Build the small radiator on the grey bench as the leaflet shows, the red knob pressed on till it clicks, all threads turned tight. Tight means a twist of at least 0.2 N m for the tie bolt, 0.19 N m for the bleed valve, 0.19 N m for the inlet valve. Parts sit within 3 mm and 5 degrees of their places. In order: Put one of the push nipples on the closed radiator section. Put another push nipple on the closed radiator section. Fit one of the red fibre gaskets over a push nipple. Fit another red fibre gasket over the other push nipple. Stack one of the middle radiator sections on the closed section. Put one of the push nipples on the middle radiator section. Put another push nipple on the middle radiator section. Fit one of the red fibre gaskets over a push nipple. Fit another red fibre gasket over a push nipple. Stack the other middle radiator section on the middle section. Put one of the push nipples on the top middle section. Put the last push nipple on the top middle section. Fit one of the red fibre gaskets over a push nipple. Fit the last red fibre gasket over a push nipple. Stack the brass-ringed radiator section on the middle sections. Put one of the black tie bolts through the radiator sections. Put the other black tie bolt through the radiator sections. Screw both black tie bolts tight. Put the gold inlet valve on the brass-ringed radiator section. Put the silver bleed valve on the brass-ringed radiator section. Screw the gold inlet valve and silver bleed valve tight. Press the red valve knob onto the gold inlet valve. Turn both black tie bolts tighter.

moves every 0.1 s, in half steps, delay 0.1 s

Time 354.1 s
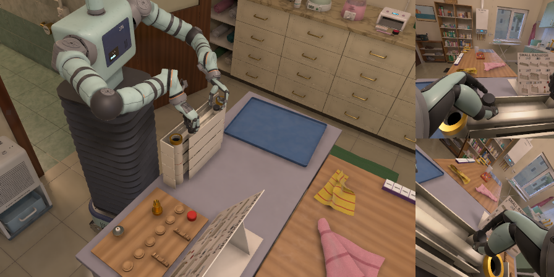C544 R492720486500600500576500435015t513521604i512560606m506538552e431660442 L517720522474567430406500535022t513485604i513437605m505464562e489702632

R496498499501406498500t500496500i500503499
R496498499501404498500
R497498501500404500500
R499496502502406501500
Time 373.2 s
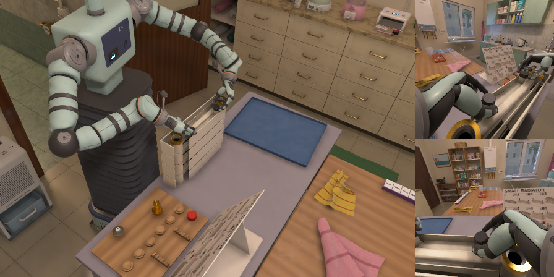C544 R492721486557567547564500423020t512517604i512562605m506537560e396693435 L518721522440567457442500581019t514483604i513439605m506464557e496691624

Lm500500504
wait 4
L499498502
hold
hold
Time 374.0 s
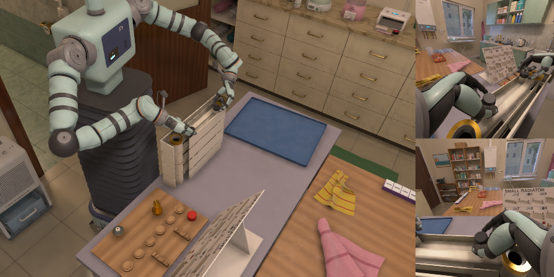C544 R492721486557567547564500423020t512517604i512562605m506537562e396693435 L518721522440567457442500581019t513483604i513439605m506464562e496691624

R497496501500484500500 L499498504500484500500
R500498500500466500500 L497500503500466500500
R501498498500462500500e493442478 L494498504500462500500
R501496498500462500500 L494496506498462499500e498488529
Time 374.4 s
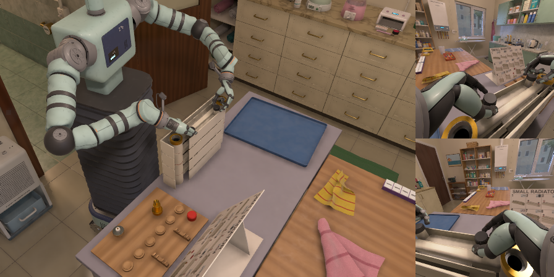C544 R492721486548567556576500434020t512517604i512562605m506537562e394688433 L518721521448567448429499571019t513483604i513439605m506464562e496690628

R501496498500460500500 L494498504498462499500e493506521
R501498498500460500500t500500501 L492500504500462500500
R503496499502462501500 L495496502500462500500
R502496501502464501500 L497496503500464500500
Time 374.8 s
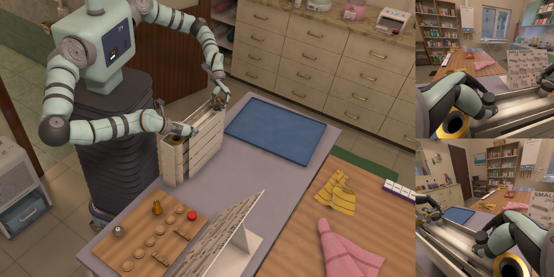C544 R492721486530567568592500460020t512517604i512562605m506537562e395675430 L517721522465567435412500547019t513483604i513439605m506464562e494691633

R500494500500478500500 L499496504498478499500
L499496502498492499500
hold
R497498503t500504500i500499501 Lt499498500i500502500
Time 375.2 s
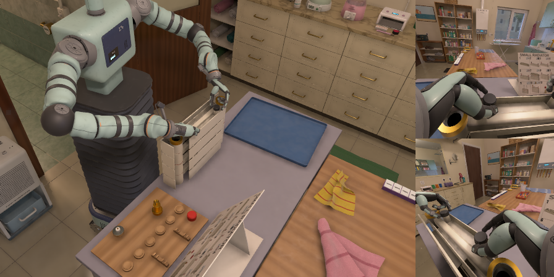C544 R492721485521567571596500472020t512517605i512562605m506537562e400664429 L518721522474567430406500535019t513483604i513439605m506464562e491698633

Rt500506500i500493501 Lt499496500i500504500
Ri500496500 Li500504500
Rt500506500i500493500 Lt500496500i500504500
Rt501506498i501493498 Lt500501500i500504500
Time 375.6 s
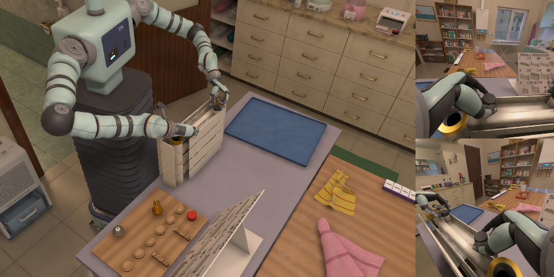C544 R492721485520567571596500472013t512522605i512559606m506537562e401664429 L517721522474567430406500535015t513480604i513442605m506464562e491698633

Rt502516495i503483495m500500498 Li500504500
Rt503525490i505474489m500500497 Lt501491498i501509498
Rt503527489i505472488 Lt502480494i503518493m500500498
R497496503500502500500t503527489m500500497 L497498501500502500500t503471490i504525489m500500497
R496498505500516500500 L497498501500516500500t503473490
R494498504500530500500m500500497 L500496500500532500500t502473490m500500497
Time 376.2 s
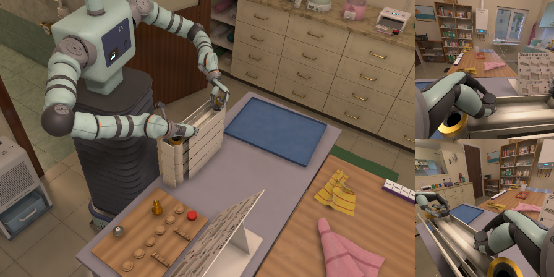C544 R492721486521567571596501471010t513524604i512556605m506537559e400665429 L518721522474567430407500535012t513479604i514446605m506464560e491697633

R493498502500538500500 L500496500500538500500i502525489m500500497
R494498504498540499500 L501496498500538500500
R495498502499540497500m500500498 L503496499501538498500e516474480
R495498502501540498500 L503496499501538498500m500500497
